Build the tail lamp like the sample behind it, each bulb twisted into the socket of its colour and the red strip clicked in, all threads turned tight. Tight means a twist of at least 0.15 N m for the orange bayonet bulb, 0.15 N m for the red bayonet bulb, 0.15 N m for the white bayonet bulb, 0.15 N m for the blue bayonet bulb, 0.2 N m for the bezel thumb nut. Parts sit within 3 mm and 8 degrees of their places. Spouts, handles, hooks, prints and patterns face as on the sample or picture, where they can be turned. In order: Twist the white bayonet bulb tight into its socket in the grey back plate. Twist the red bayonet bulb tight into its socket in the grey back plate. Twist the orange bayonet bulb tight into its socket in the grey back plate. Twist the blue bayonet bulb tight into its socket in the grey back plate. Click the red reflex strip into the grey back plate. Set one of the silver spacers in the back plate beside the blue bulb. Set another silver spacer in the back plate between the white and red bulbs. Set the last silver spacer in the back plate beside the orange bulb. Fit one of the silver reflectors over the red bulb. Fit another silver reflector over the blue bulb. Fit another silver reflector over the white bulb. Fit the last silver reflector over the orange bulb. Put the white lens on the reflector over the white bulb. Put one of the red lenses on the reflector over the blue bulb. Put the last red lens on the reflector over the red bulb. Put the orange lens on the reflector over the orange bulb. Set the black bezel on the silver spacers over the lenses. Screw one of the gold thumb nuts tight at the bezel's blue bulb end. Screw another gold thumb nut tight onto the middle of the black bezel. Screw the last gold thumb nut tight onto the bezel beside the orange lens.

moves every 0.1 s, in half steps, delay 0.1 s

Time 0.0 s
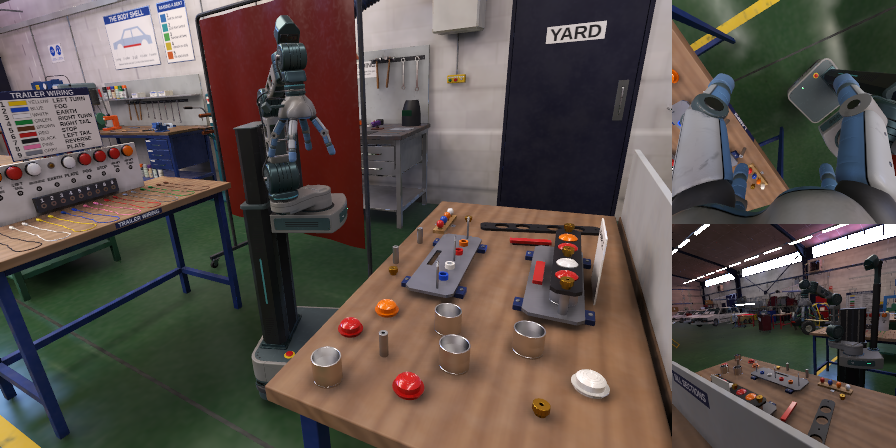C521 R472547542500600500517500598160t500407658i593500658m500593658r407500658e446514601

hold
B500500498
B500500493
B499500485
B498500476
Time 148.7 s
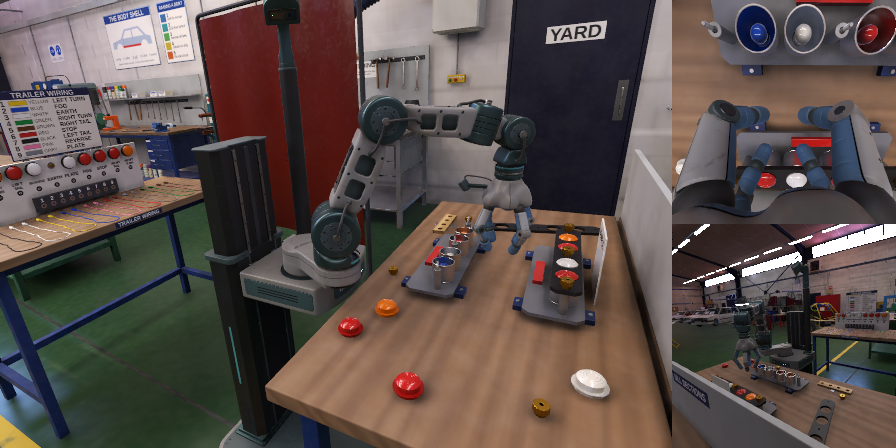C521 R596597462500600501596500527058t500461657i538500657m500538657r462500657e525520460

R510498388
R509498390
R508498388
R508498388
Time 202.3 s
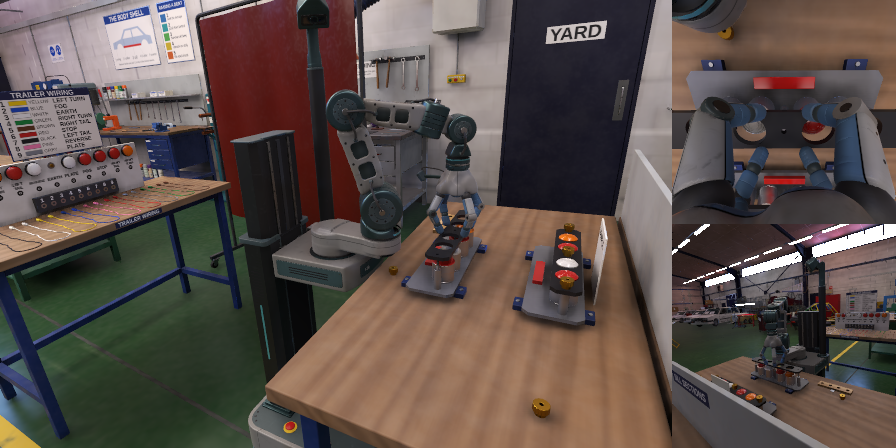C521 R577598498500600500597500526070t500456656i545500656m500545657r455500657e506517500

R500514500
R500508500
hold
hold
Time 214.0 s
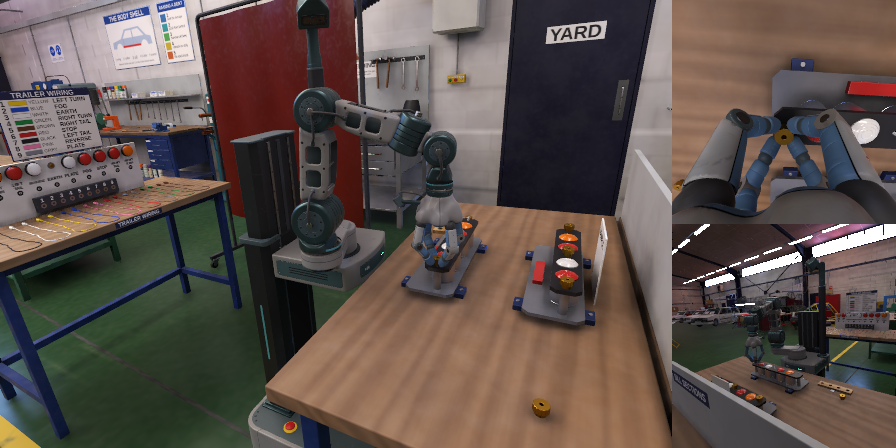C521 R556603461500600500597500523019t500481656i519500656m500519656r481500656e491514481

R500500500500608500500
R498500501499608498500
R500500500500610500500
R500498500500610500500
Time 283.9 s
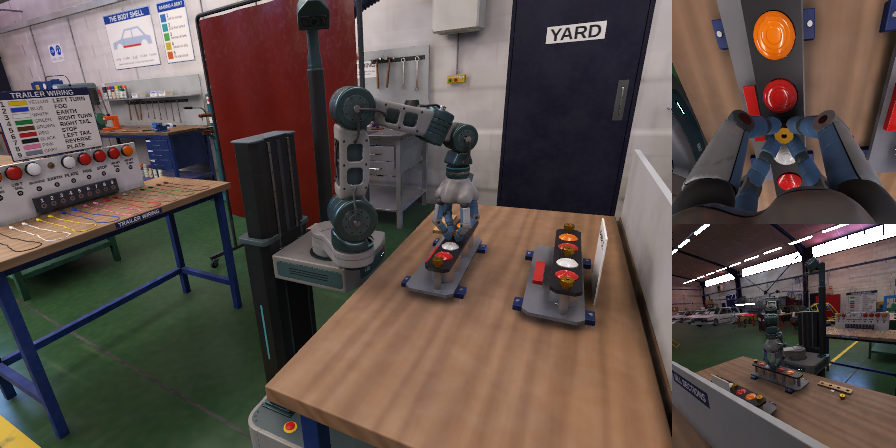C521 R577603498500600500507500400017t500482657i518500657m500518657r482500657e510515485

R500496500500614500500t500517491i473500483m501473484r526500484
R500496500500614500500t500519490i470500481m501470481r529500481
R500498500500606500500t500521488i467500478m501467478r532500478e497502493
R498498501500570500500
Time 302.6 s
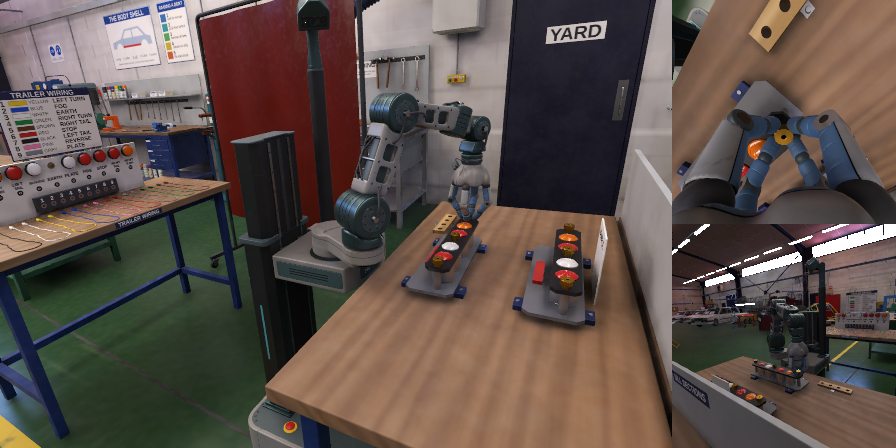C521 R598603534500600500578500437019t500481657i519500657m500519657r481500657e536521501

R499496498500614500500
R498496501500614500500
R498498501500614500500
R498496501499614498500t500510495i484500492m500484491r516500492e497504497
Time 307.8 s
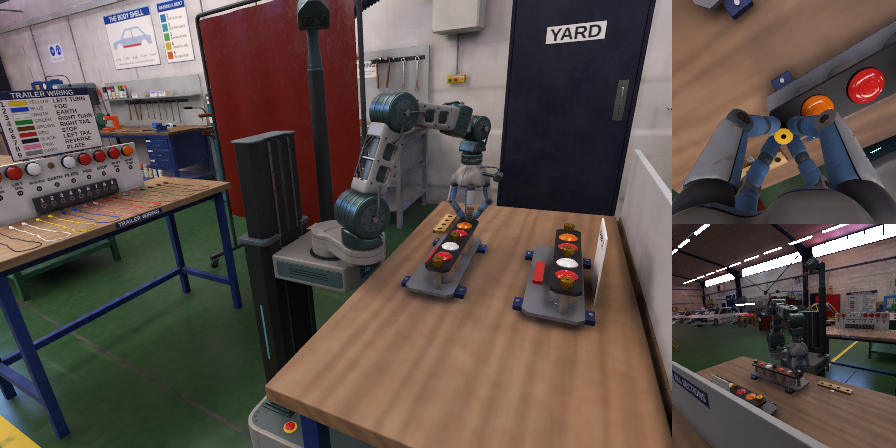C521 R598603534500600500407500536019t500481656i519500656m500518657r481500657e536520501

R500498500500616500500r521500489
R500498500500614500500
R499498498500614500500e499504498
R499498498498614501500
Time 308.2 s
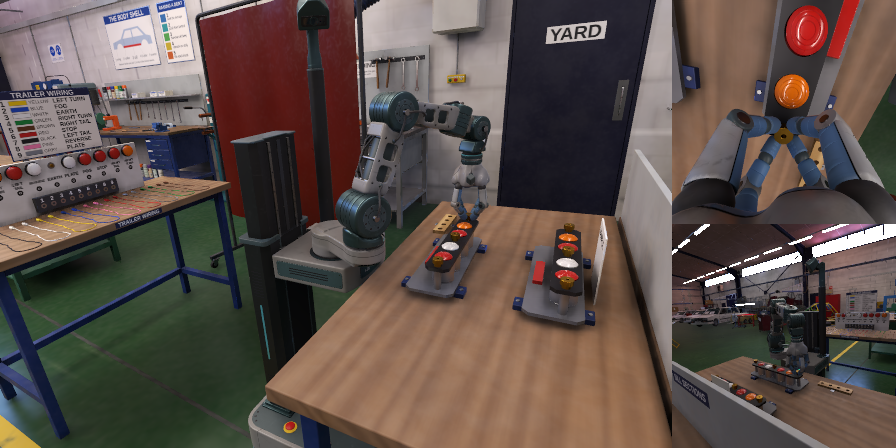C521 R598603534500600500464500593018t500481656i519500656m500518657r481500657e536520500

R499498498498614501500
R499498498500616500500
R499498498500616500500
R499498498500614500500
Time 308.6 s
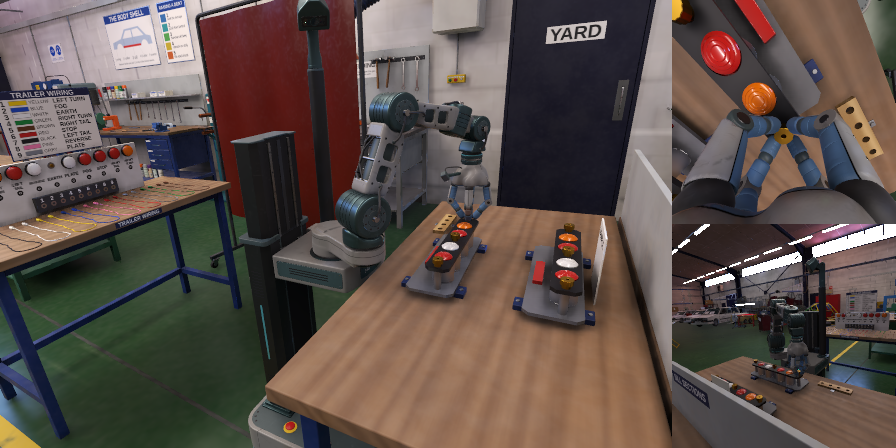C521 R598603534500600500546500589018t500481656i518500656m500518657r481500657e536520501

R499498498500614500500
R499498498500614500500e499506498
R499498498501616502500
R499498498500616500500
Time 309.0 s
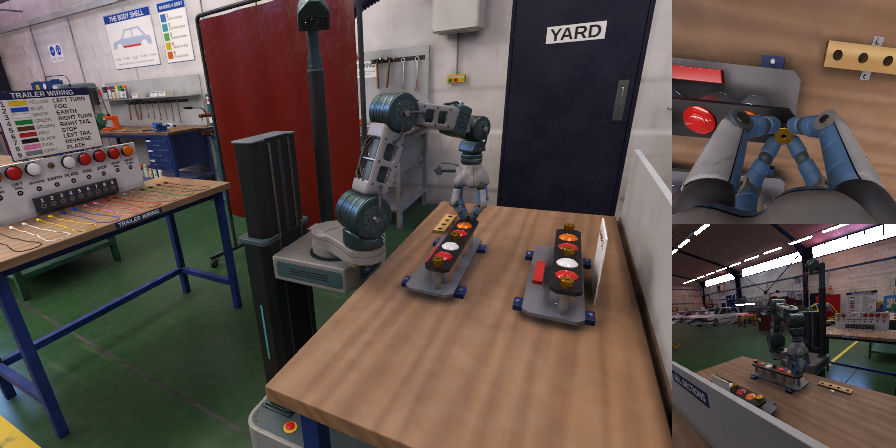C521 R598603534500600500597500526018t500481656i519500656m500518657r481500657e536520501

R497498499500614500500
R497498499500614500500
R497498499500614500500
R497498499500614500500
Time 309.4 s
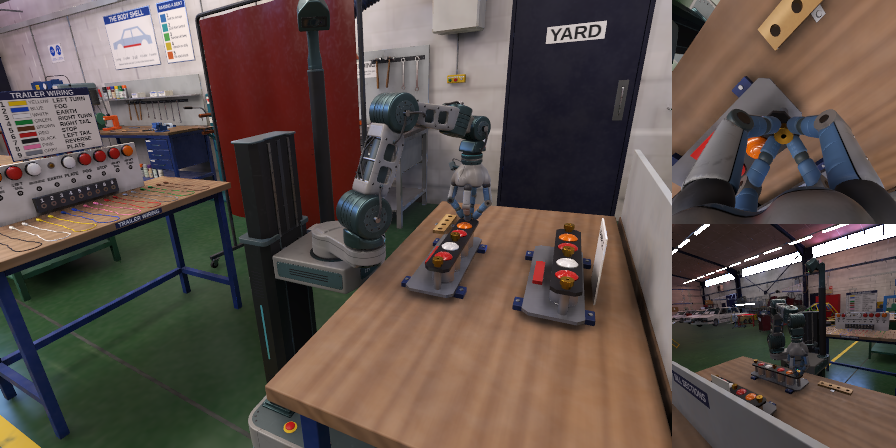C521 R598603534500600500584500446018t500481656i519500656m500518657r481500657e536521501

R497498499500614500500
R498498501500614500500e498504496
R498498501500614500500
R498498501502614499500
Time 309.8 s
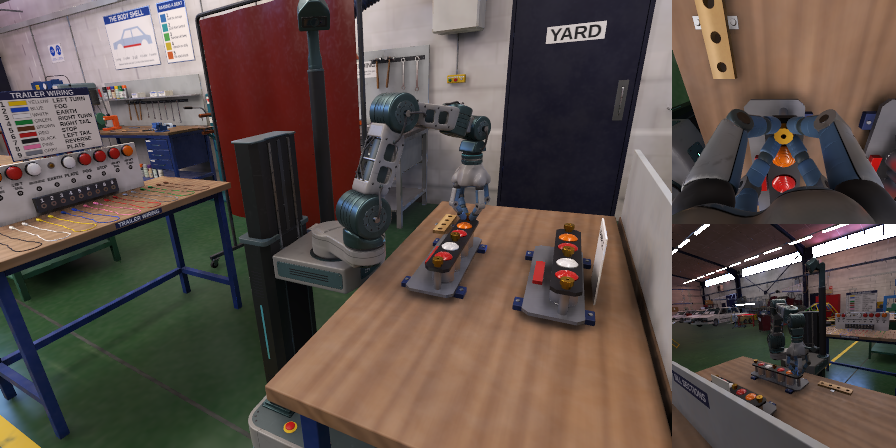C521 R598603534500600499516499401018t500481656i519500656m500518657r481500657e536521501

R500498500502614499500t500510495i485499492m499484492r516499491
R500498500500616500500t500503499i495500498m500495498r506500498
R500498500500608500500t500499500i501500500m500501500r499500500
R500498500500568500500t500497500i503500500m500503500r497500500
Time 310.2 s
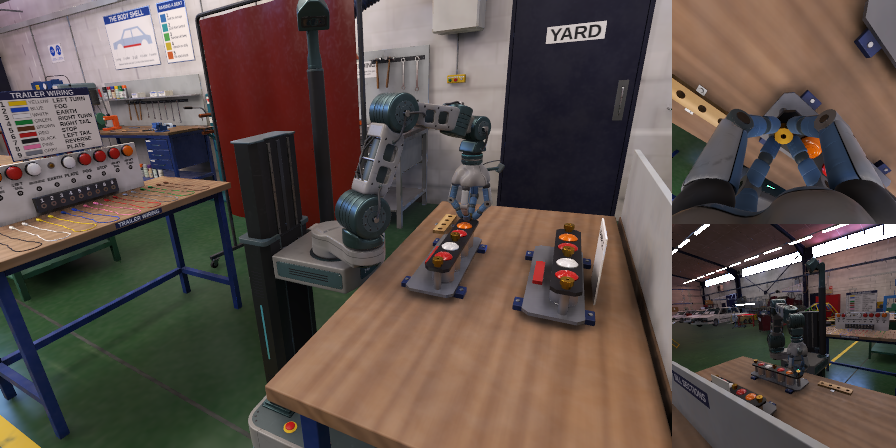C521 R598603534500600500438500422020t500480657i519500657m500519657r480500657e536521501

R500498500500526500500t500495500i505500500m500505500r495500500
Rt500493500i507500500m500508500r493500500
hold
Rt500497501i504500501m500504500
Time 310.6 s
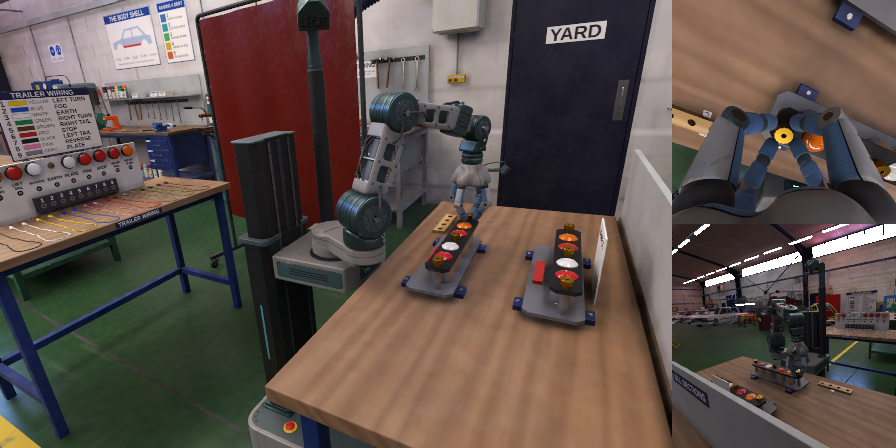C521 R598603534500600500423500436032t500474657i525500657m500525657r475500657e536520501

Rt500498501i503500501m500503500r497500500
hold
R500498500500492500500i502500500
R500498500500454500500
R500498500500412500500
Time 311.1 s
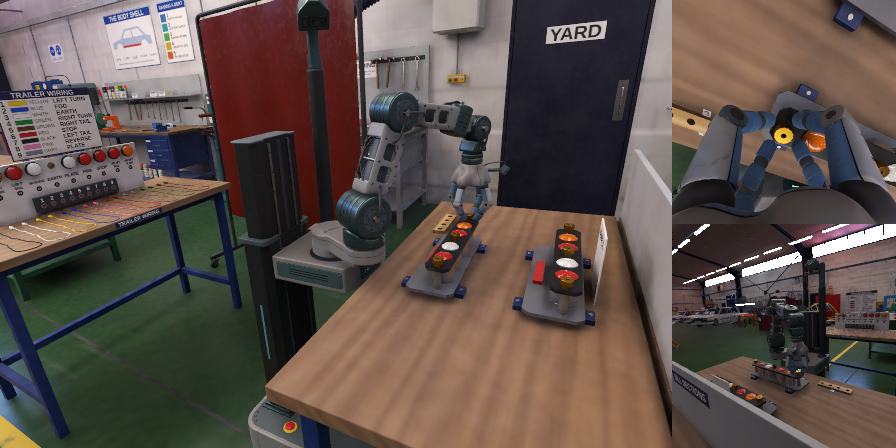C521 R598603534500600500424500435039t500471658i529500658m500529657r471500657e536520501

R500498500500390500500
R500498500500386500500
R500498500500386500500e497504497
R500498500500386500500
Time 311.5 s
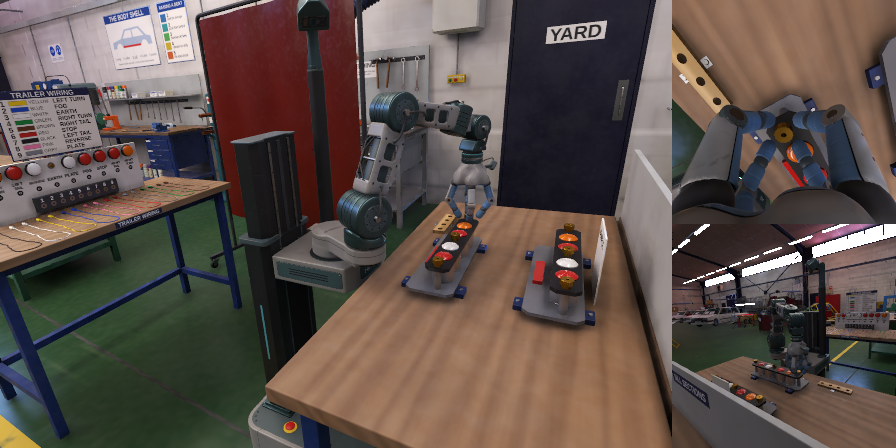C521 R598602534500600500486500401039t500471658i529500657m500529657r471500657e536520501

R497500499500386500500
R500500500500384500500
R500500500500384500500
R500500500500386500500
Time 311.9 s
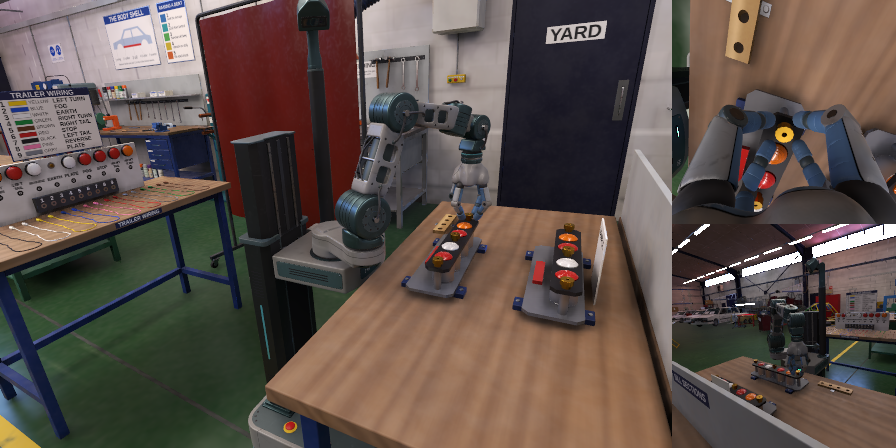C521 R598602534500600500565500424039t500471658i529500657m500529657r471500657e536520501

R500500500500386500500
R500500500500386500500
R500500500500386500500
R500500500500386500500
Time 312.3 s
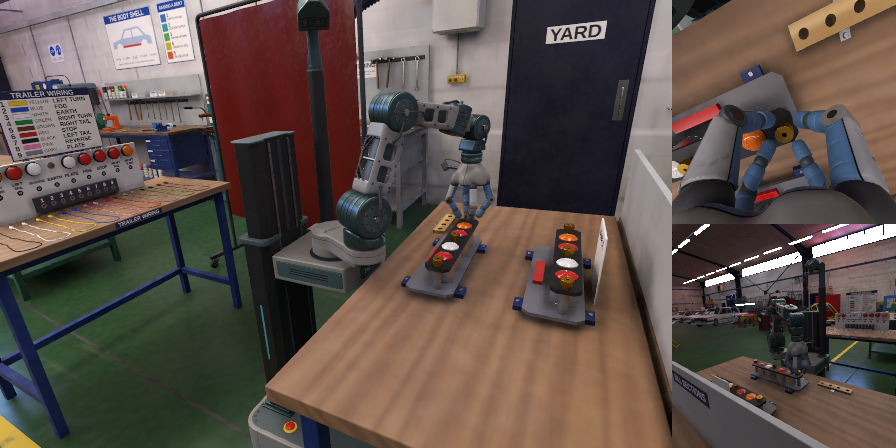C521 R598602534500600500600500497039t500471658i529500657m500529657r471500657e536520500

R500500500500386500500
R500500500500386500500
R500500500498386501500
R500500500498386501500e500506500
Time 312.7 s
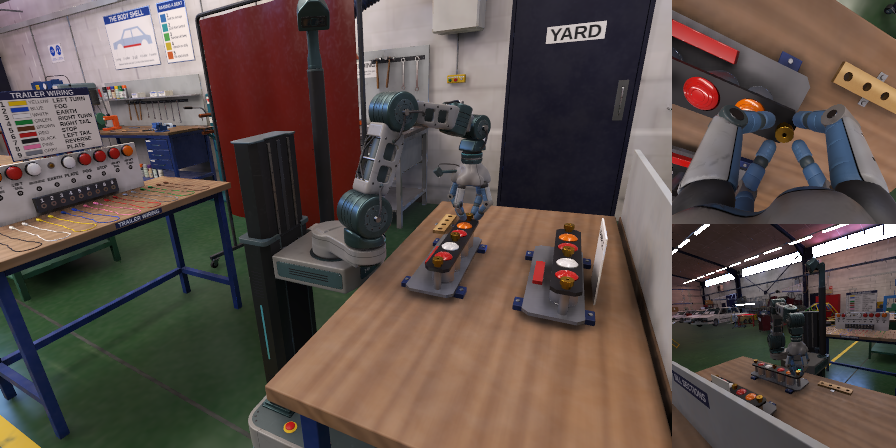C521 R598602534500600501570499572039t500471658i529500657m500529657r471500657e536520500

R500500500500386500500
R499498498500386500500
R500500500500384500500
R501500502500384500500
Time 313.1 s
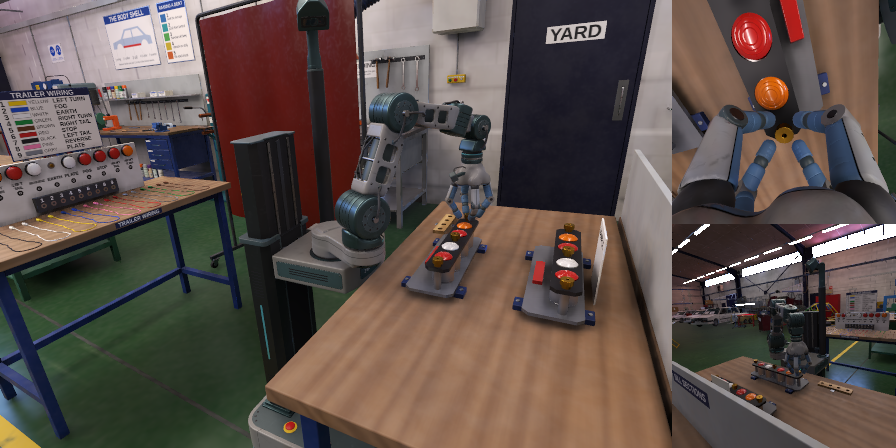C521 R598602534500600500493500600039t500471658i529500657m500529657r471500657e536520500

R498500501500386500500
R500502500500386500500
R500504500500386500500
R500504500500386500500t500505500i495500500m500495500r505500500
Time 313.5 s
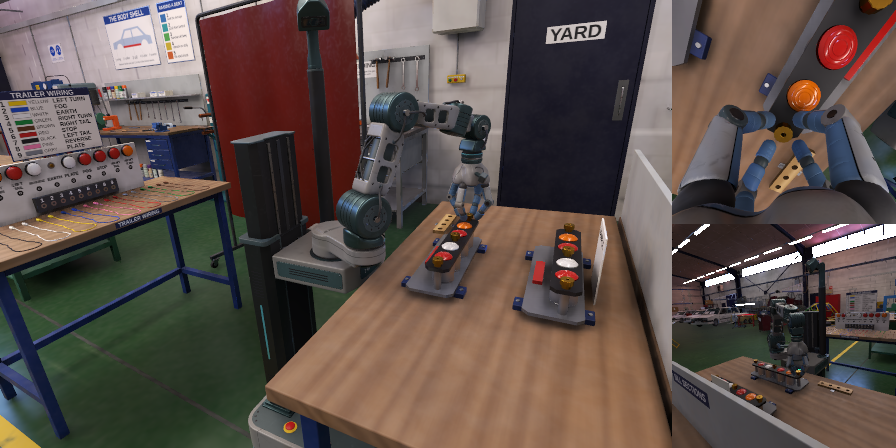C521 R598602534500600500421500561039t500471658i529500657m500529657r471500657e536520501

R500502500500386500500
R500500500502394499500t500506500m500495500r505500500
R500500500502432499500t500506500i495500500m500495500r505500500
R500498500499474498500t500506500i495500500m500495500r505500500
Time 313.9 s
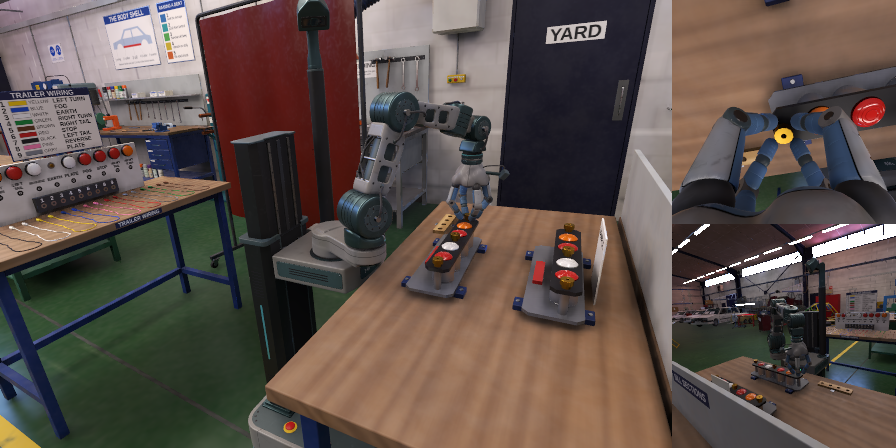C521 R598603534500600500401500485030t500476658i525500657m500525657r475500657e536520501

Rt500506500i495500500m500495500r505500500
R498500501500500500500t500500499i495500500m500495500r505500500
Rt500504498i496500498m500496498r504500498
Rt500510495i488500494m500488494r512500494
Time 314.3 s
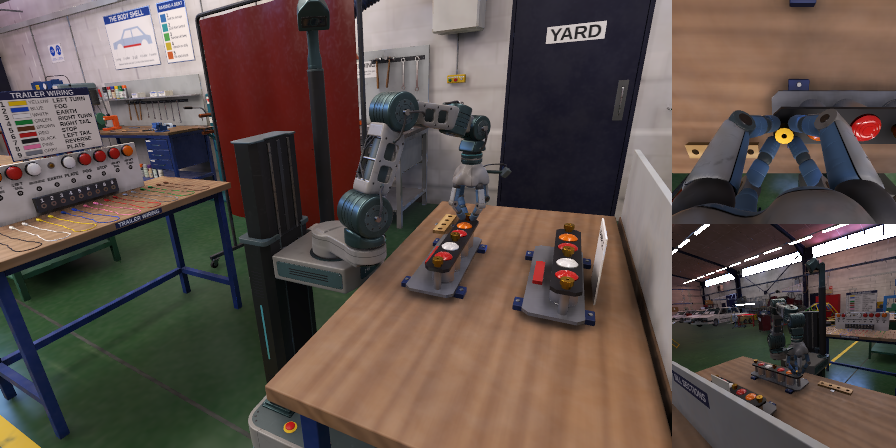C521 R598603534500600500404500473023t500479659i521500658m500521658r479500658e536520501

R500500500500508500500t500516492i481500489m500480489r520500489
R499500498500546500500t500517492i478500488m500478488r522500488
R499500498500590500500
R498498501500610500500e499506498
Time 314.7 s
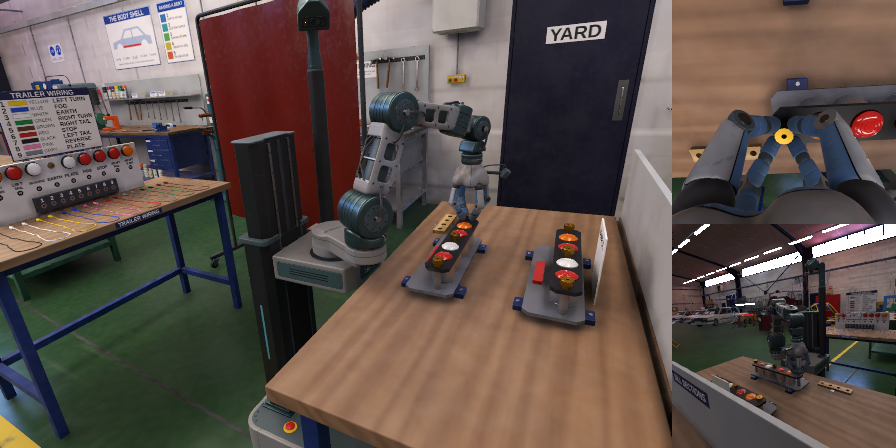C521 R598603534500600500401500486020t500481657i519500657m500520657r480500657e536520501

R498498501500614500500i480500489
R498498501500614500500
R500498500500616500500
R500498500500616500500
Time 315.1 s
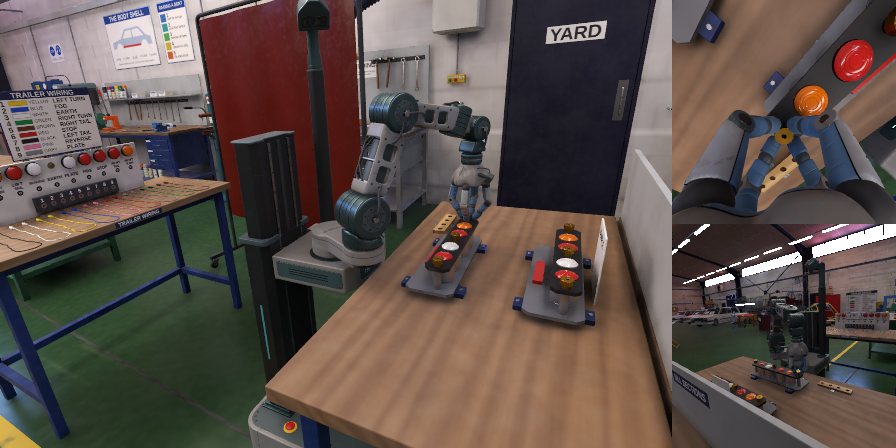C521 R598603534500600500422500563019t500481657i519500657m500520657r481500657e536521501

R500498500500614500500
R500498500500614500500
R500498500500614500500
R500498500500614500500
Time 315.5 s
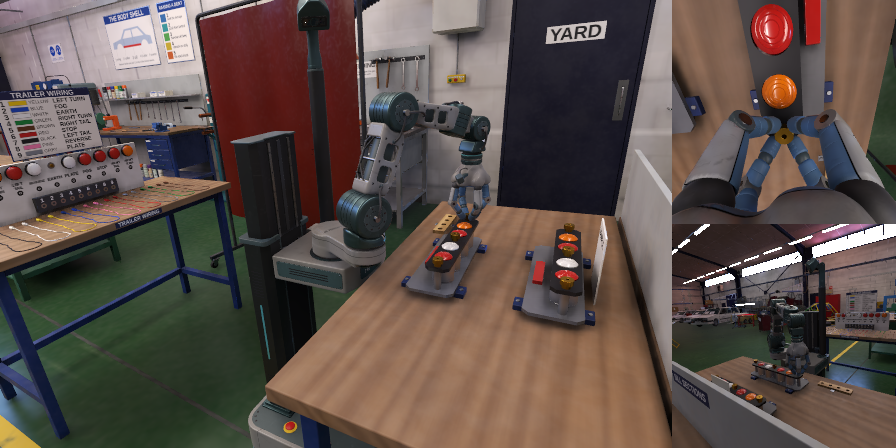C521 R598603534500600500495500600019t500481657i519500657m500520657r481500657e536520501

R500498500500614500500e501506497
R500498500500616500500
R500498500502616499500
R500498500502614499500
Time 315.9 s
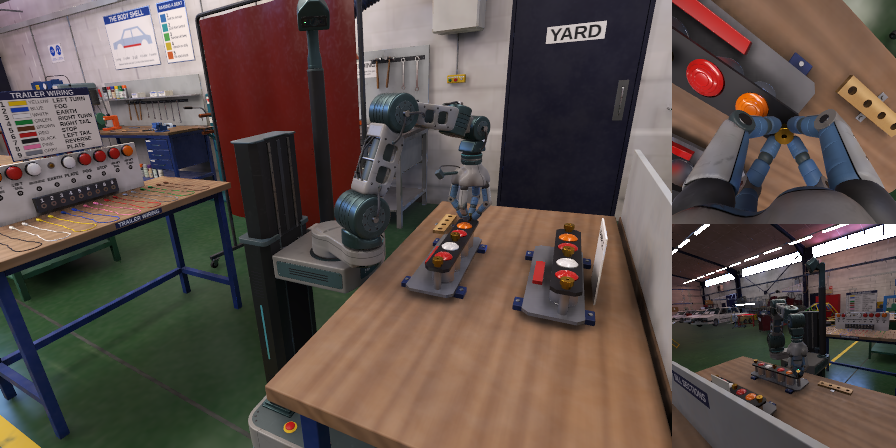C521 R598603534500600499571500571019t500482657i519500657m500520657r481500657e536521501

R500498500500614500500
R500498500500614500500
R500498500500616500500
R500498500502616499500
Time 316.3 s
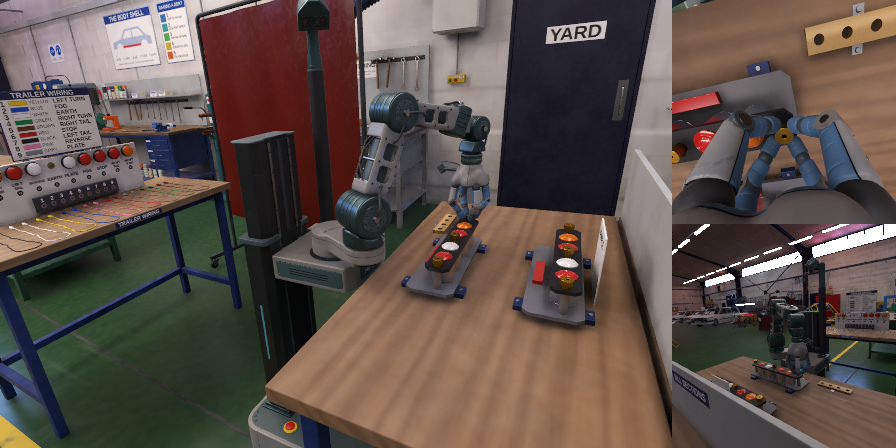C521 R598603534500600499600500495019t500482657i519500657m500520657r481500657e536520501

R499498498500614500500e498504496
R499498498500614500500
R499498498500614500500
R499498498500614500500
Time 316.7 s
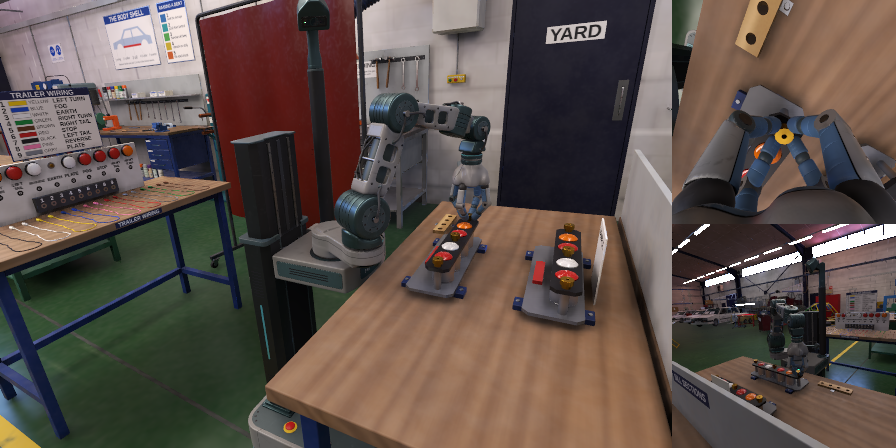C521 R598603534500600500563500423019t500482657i519500657m500520657r481500657e536521501

R499498498500616500500
R499498498500616500500
R499498498500614500500t500511495i484500492m500483491r516500492
R499498498500614500500t500504498i495500497m500494497r506500497
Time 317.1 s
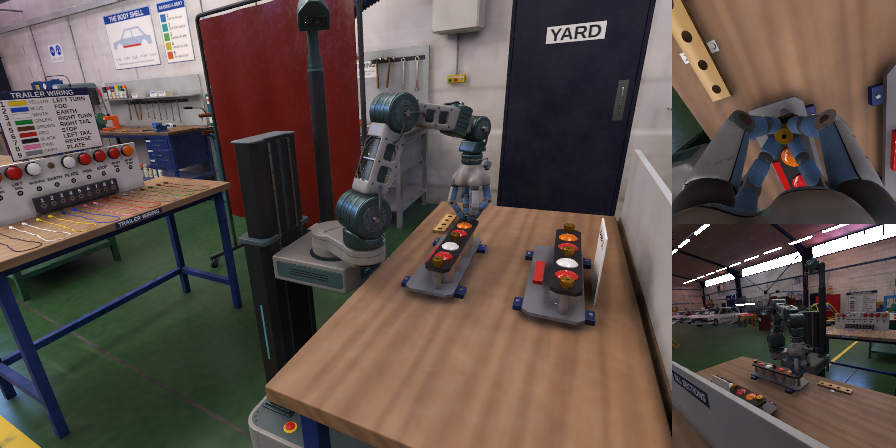C521 R598603534500600500485500401019t500482657i519500657m500520657r481500657e536520501

R499498498500608500500t500499500i501500500m500501500r499500500
R499498498500568500500t500497500i503500500m500503500r497500500
R500498500500526500500t500495500i505500500m500505500r495500500
Rt500492499i508500500m500508500r493500499
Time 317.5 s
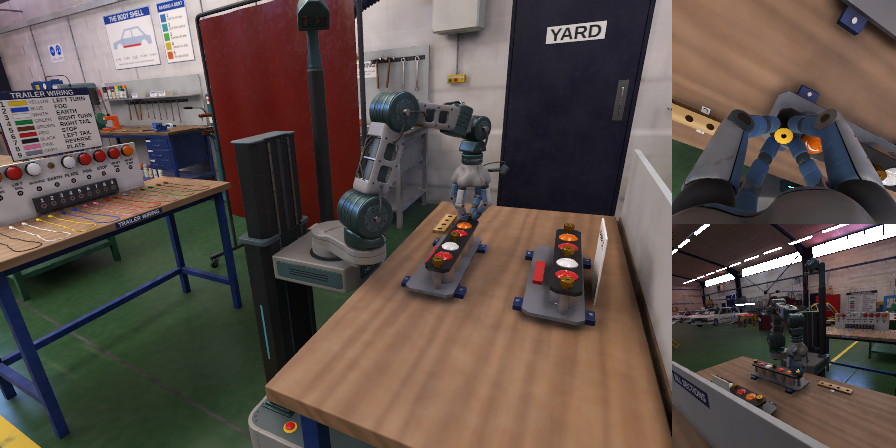C521 R598603534500600500424500435023t500479658i521500657m500521657r479500657e536520501

Rt500494500i505500501m500505500r495500500
R498500501t500497500
Rt500498500i502500500m500502500r497500500
R500498500i502500500r498500500
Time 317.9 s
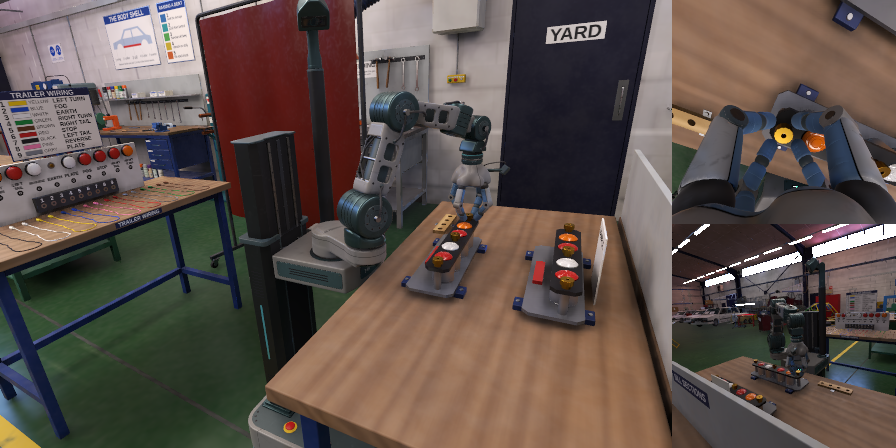C521 R598603534500600500423500436036t500472657i527500657m500527657r473500657e536520501

R500498500500492500500
R500498500500454500500
R500498500500412500500
R500498500500390500500
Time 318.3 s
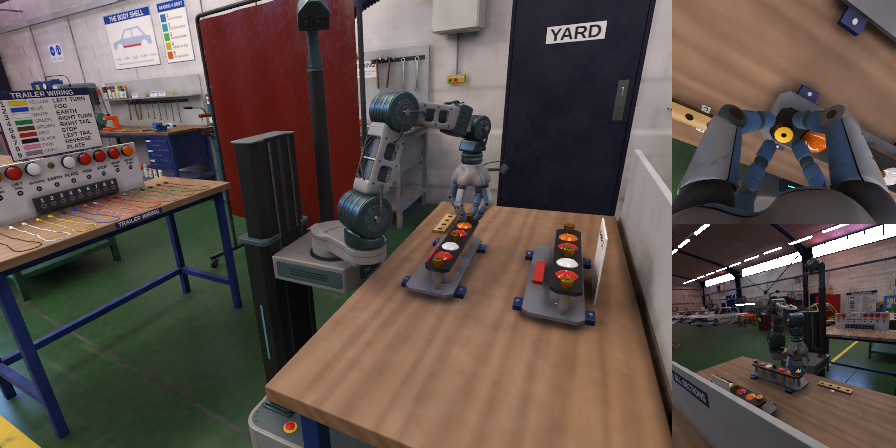C521 R598603534500600500432500426039t500471657i529500657m500529657r471500657e536520501

R500498500500386500500
R499498498500386500500
R499500498500386500500
R500500500500386500500e498510496
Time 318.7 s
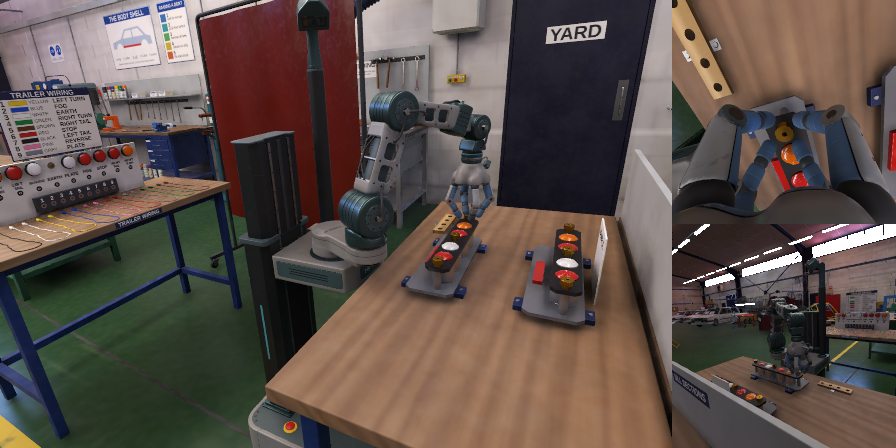C521 R598602534500600500507500400039t500471657i529500657m500529657r471500657e536520501

R500500500500388500500
R499500498500388500500
R500500500500386500500
R501500502500386500500
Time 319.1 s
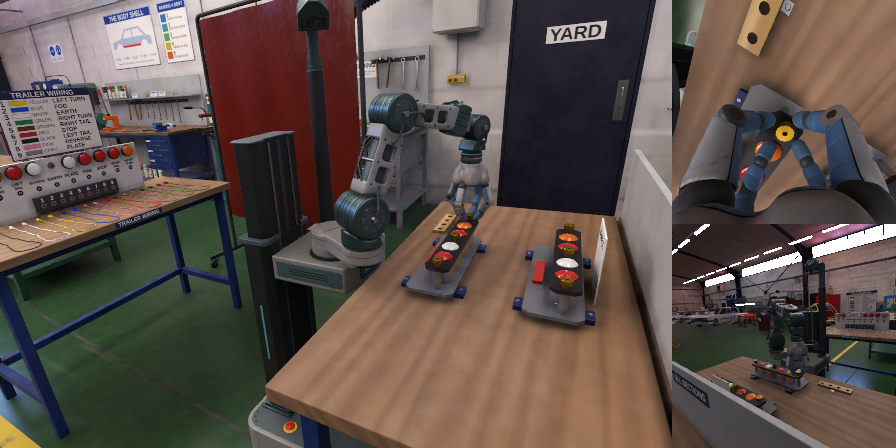C521 R597602534500600500578500438039t500471657i529500657m500529657r471500657e536521500

R500498500500386500500
R500500500500386500500
R500500500500386500500
R500500500500386500500
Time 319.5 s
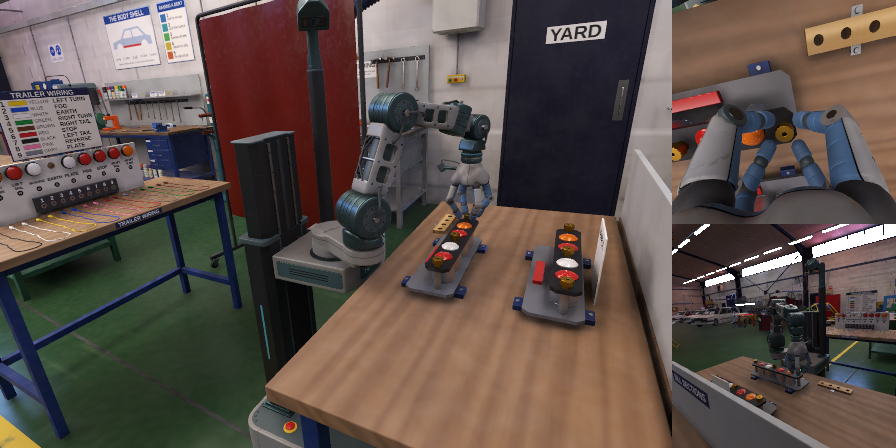C521 R598602534500600500599500516039t500471657i529500657m500529657r471500657e536520500

R500500500500386500500
R500500500500386500500
R500500500500386500500
R500500500500386500500
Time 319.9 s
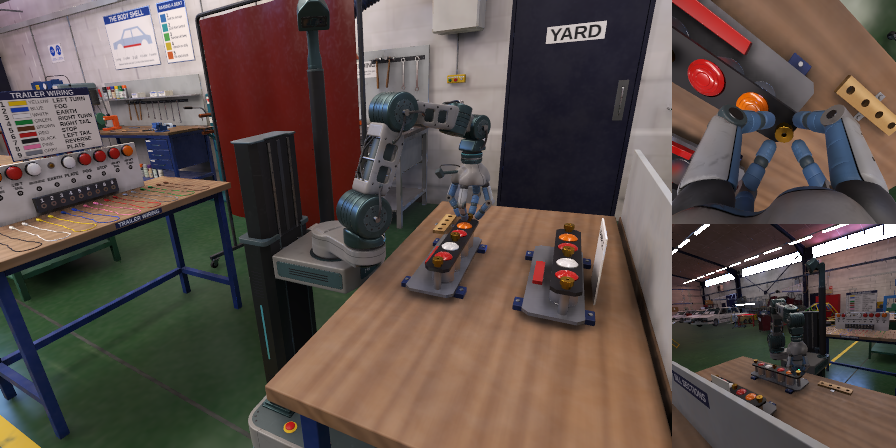C521 R598602534500600500554500584039t500471657i529500657m500529657r471500657e536520500

R500500500500386500500
R500500500500388500500
R500500500499388498500
R500500500499386498500
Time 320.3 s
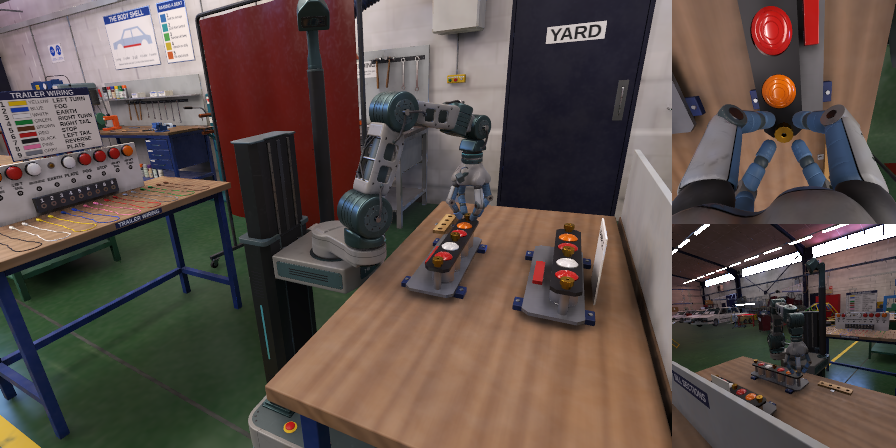C521 R598602534500600501475499597039t500471657i529500657m500529657r471500657e536520500

R500502500500386500500
R500504500500386500500e502506499
R500504500500386500500t500504500i495500500m500495500r504500500
R498500501499386498500
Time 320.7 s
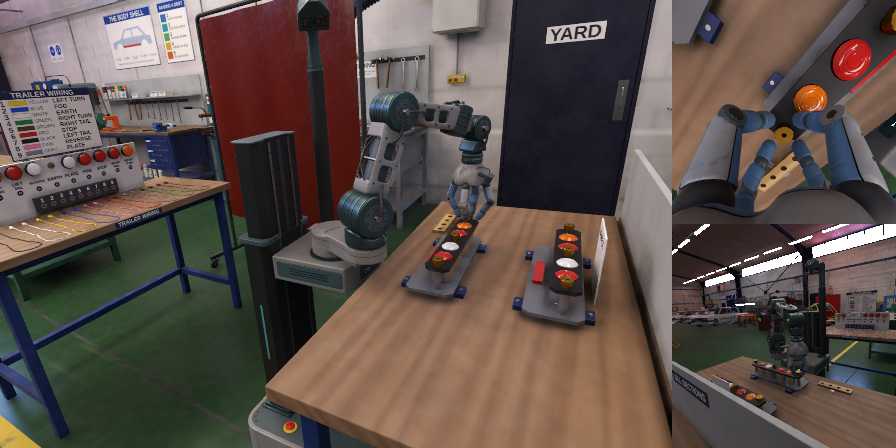C521 R598603534500600500411500546039t500471657i529500657m500529657r471500657e536520500

R501500502500394500500t500504500i495500500
R500500500500432500500t500504500i495500500m500495500r504500500
Rt500504500i495500500m500495500r504500500
Rt500504500i495500500r504500500
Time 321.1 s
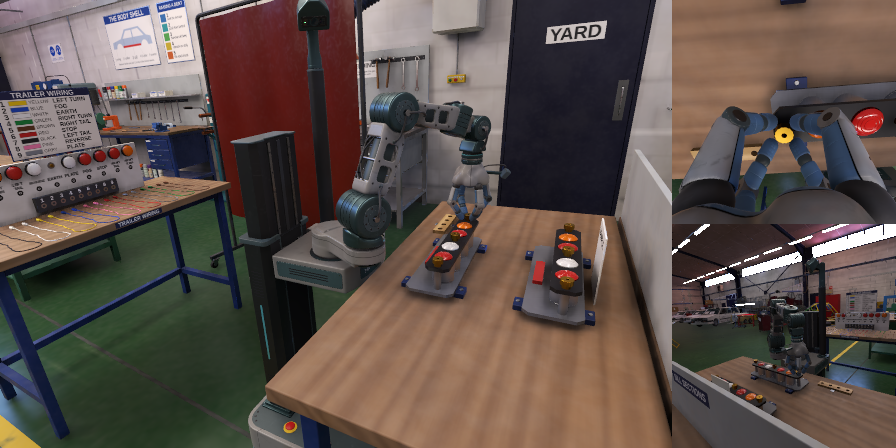C521 R598603534500600500402500478029t500476657i524500657m500524657r475500657e536520501

R500500500500500500500t500505500i495500500m500495500r504500500
Rt500499500i499500500m500500499r504500500
Rt500505498i492500496m500492496r507500497
R500500500500508500500t500511494i482500490m500483491r516500491
R500500500500546500500t500516492i475500486m500476487r523500487
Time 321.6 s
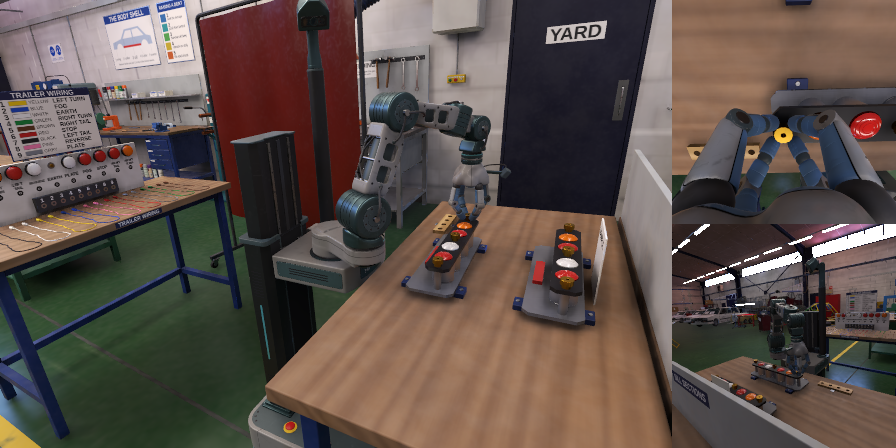C521 R598603534500600500403500476023t500478658i520500658m500520657r479500658e536520501

R500500500500586500500t500516492i475500486m500476487r523500487
R500498500500606500500t500516492i474500485m500475486r524500486
R500498500500610500500t500518490i472500482m500472483r528500483
R500498500500612500500t500520488i469500479m500469480r531500480
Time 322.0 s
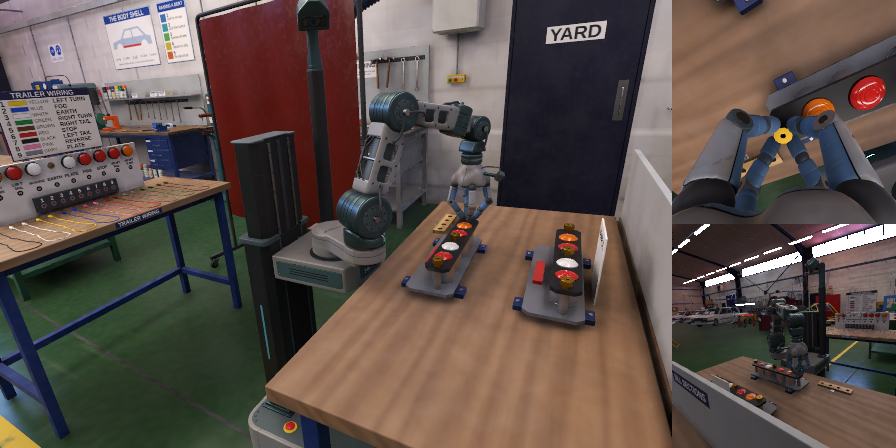C521 R597603534500600500404500527020t500480657i518500657m500519657r480500657e536520501

R502498499500612500500t500521488i468500478m500468479r532500479
R502498499500612500500
R502498499500612500500
R500498500500610500500e499510498
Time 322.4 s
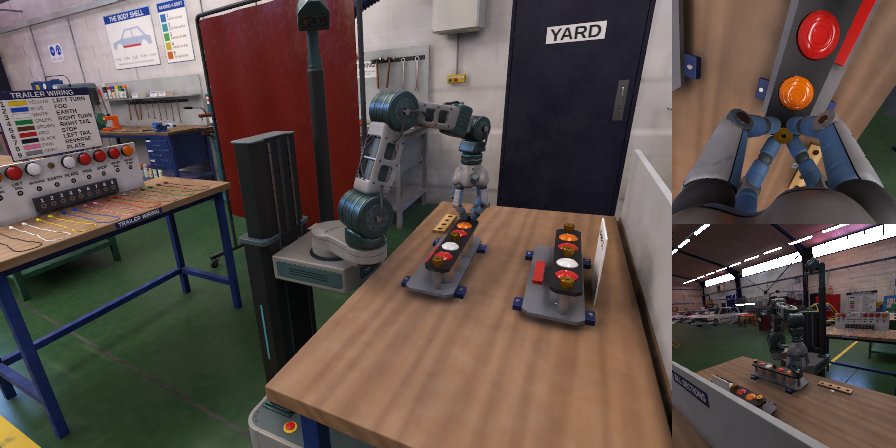C521 R597603534500600500454500589018t500481656i518500657m500518657r480500656e536520501

R500498500498610501500
R500498500500612500500
R502498499500612500500
R499498498500610500500
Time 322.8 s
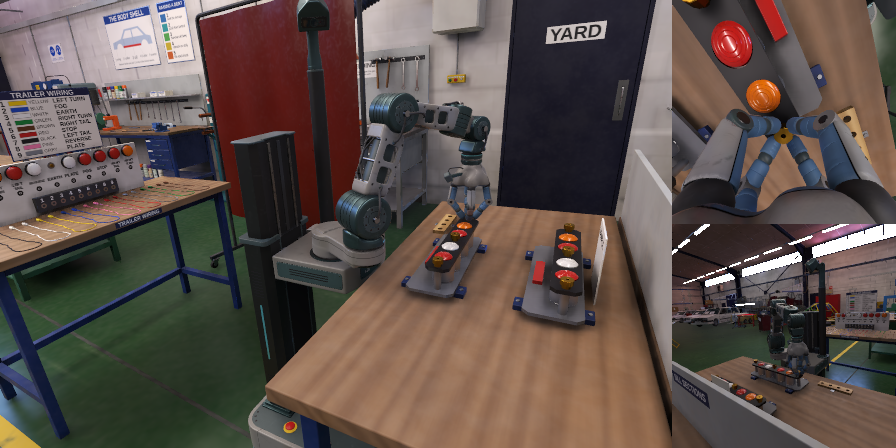C521 R598603534500600500532500595018t500481656i518500656m500518656r481500656e536521501

R499498498500612500500
R499498498500612500500
R499498498500612500500
R499498498501610502500
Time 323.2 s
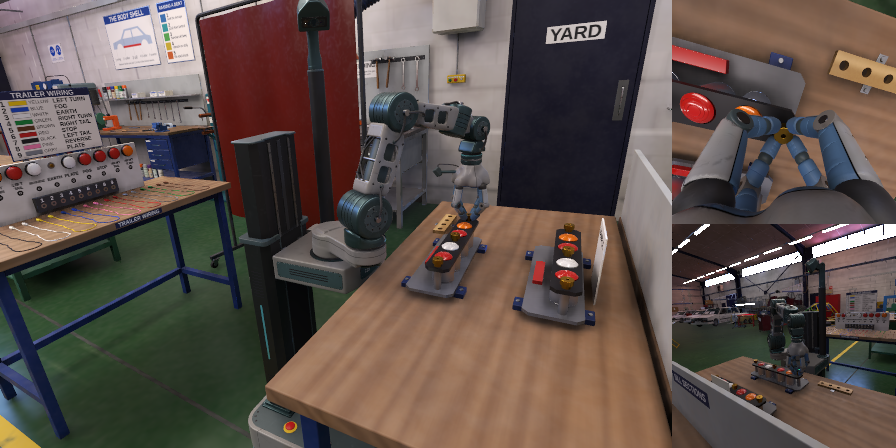C521 R598603534501600500591499542018t500481656i518500657m500518657r481500656e536520501

R499496498501610502500
R499496498500612500500
R499498498500612500500
R497496499500610500500e498508496
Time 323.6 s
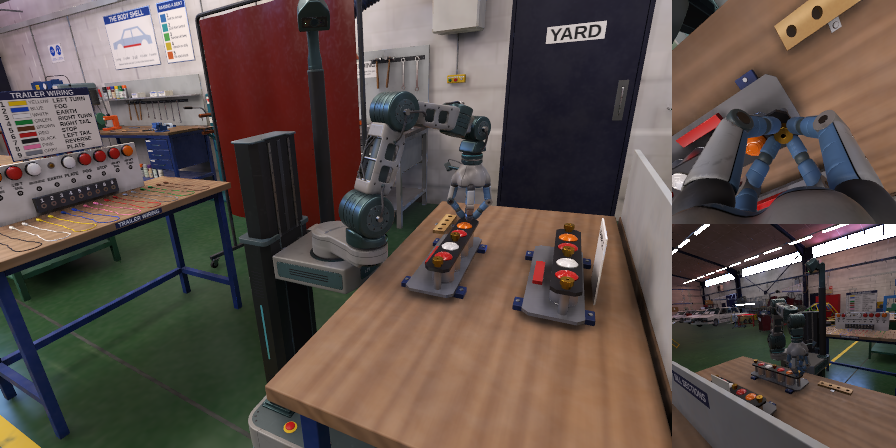C521 R598603534500600500593500463018t500481656i518500657m500518656r481500656e536520501

R497496499500610500500
R497496499500612500500
R497498499500612500500
R497496499500612500500
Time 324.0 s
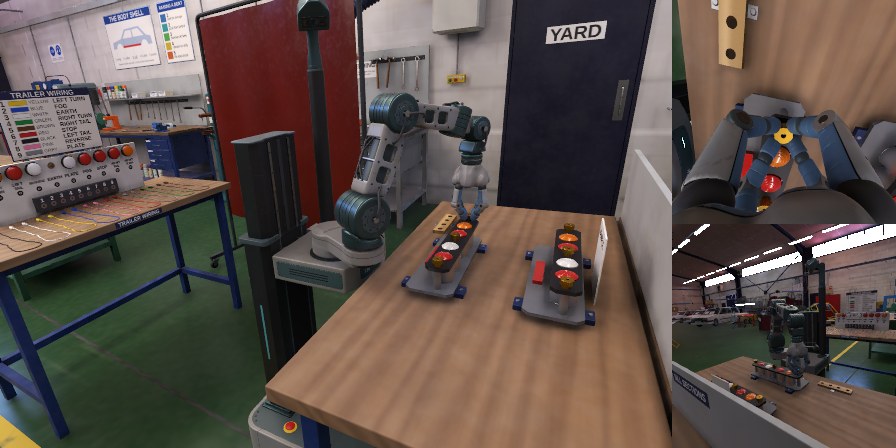C521 R598603534500600500537500407018t500481656i518500656m500518656r481500656e536521501

R498496501500612500500
R498496501500610500500
R498496501500604500500
R498498501500568500500
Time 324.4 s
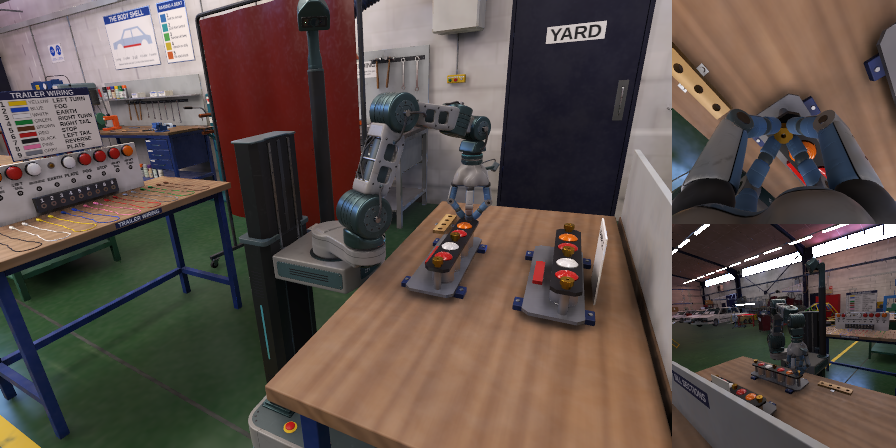C521 R598603534500600500459500409017t500481656i518500656m500518656r481500656e536520501

hold
R500498500500506500500
Re498506496
hold
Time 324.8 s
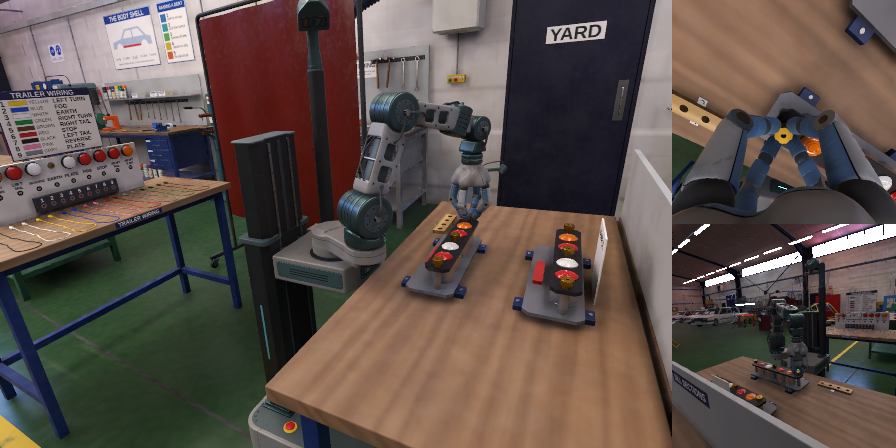C521 R598603534500600500434500425018t500481656i518500656m500518656r481500656e536520501

Rt500519490
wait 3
R498496501
hold
hold
R498494501t500510495i483500491m500483491r517500491
R498492501t500499500i499500500m500499500r499500500
